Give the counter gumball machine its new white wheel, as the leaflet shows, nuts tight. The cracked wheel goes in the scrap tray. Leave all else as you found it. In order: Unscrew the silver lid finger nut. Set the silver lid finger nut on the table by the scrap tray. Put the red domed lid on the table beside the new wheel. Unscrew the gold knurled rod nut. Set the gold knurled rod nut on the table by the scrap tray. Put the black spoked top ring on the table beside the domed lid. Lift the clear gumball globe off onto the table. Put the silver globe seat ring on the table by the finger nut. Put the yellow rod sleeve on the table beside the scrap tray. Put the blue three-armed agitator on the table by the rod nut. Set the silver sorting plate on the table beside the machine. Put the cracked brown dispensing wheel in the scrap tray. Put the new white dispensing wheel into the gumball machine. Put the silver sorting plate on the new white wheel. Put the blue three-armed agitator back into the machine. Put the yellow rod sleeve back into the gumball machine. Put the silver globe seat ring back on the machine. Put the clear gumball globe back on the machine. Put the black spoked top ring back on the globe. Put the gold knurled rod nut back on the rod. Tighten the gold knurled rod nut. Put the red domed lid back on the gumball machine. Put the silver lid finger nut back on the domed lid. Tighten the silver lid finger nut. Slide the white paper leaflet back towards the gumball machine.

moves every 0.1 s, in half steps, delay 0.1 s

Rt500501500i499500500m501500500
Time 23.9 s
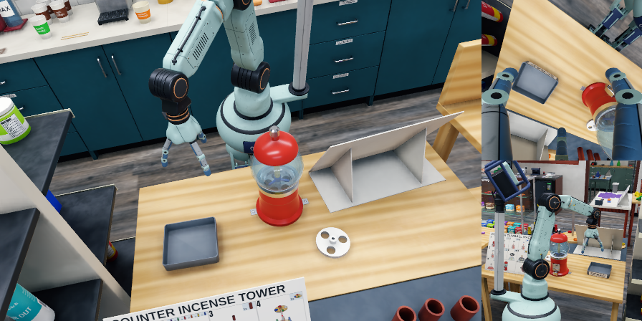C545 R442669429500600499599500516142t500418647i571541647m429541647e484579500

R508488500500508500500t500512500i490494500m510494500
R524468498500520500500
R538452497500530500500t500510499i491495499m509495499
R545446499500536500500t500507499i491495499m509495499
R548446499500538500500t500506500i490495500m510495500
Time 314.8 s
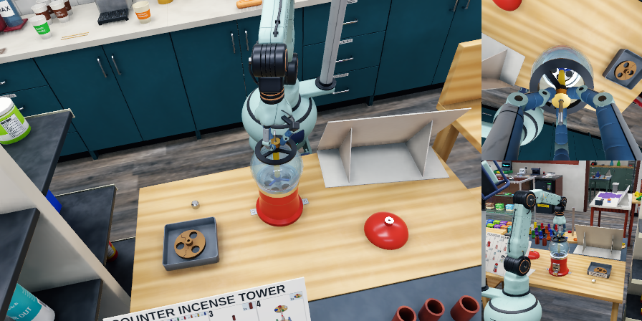C545 R504657425500600500400500509022t500481646i516508645m482509646e519577509

R497502503499608501500
R497502503501608501500i477493488m524486485
R497500503501608501500
R499502501501610501500
R500502503501602501500
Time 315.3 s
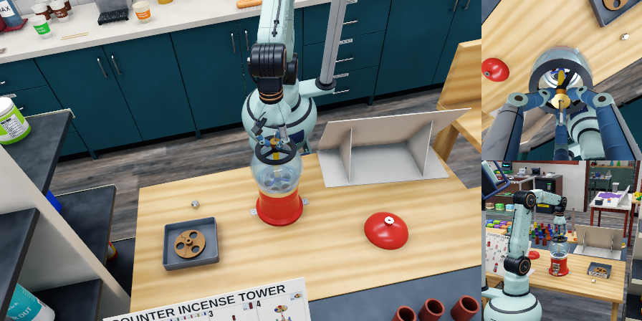C545 R504658425500600500465500594022t500481646i515509645m482509646e519577509

R499502501501564501500
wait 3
Rt500509496i489496495m513492494
Rt500499500i500499500m501500500
R500502500500498500500t500498500i502501500m498501500
R500502500500490500500t500496500i503502500m497502500
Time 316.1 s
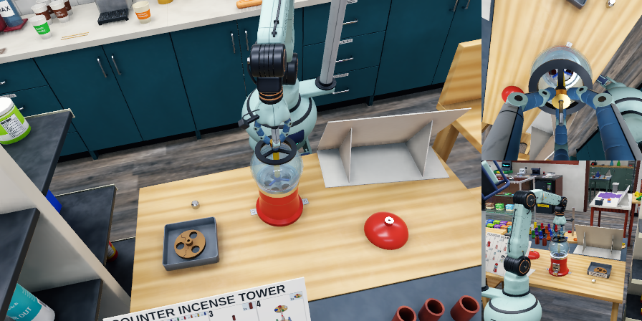C545 R504658426500600501493499600024t500480646i516509646m481510647e519577508

R500502500500454500500t500493500i507505500m495504500
R500500500499414499500t500493501i507504501
R500498500499396499500m498502500
R500498500500396500500
R500500500500394500500
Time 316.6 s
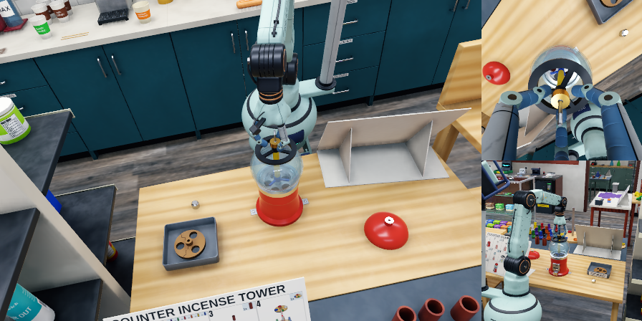C545 R504658426500600500435500576040t500472647i524514647m475514647e519577509

R500500500500392497500
R500500500500394497500
R500500500500392500500
R500500500500396500500
R500500500501394499500
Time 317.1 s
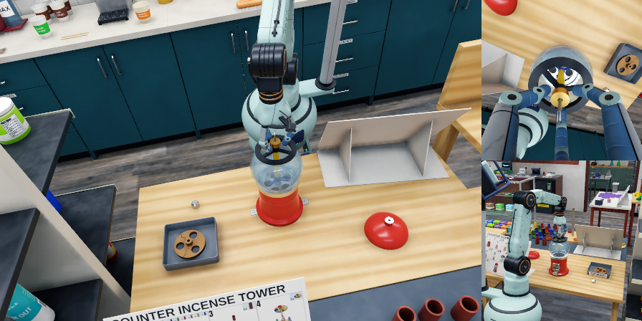C545 R504658426499600500401499487040t500472647i524514647m475514647e519577509

R500500500500394497500
R500500500499394499500
R500500500500396500500
R500500500500394500500
R500500500501392499500
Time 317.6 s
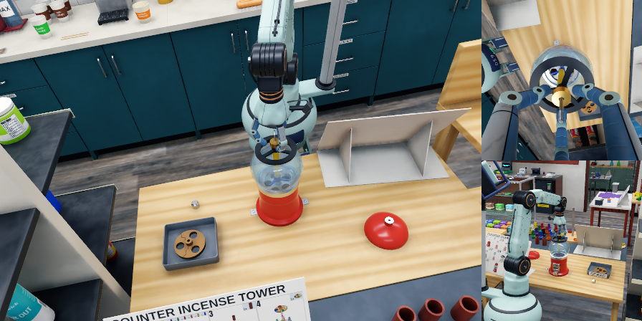C545 R504658426499600500457500410040t500472647i524514647m475514647e519577509

R501498501501396499500
R500500500500396500500
R500500500499392499500
R500500500501394499500
R500500500501394499500
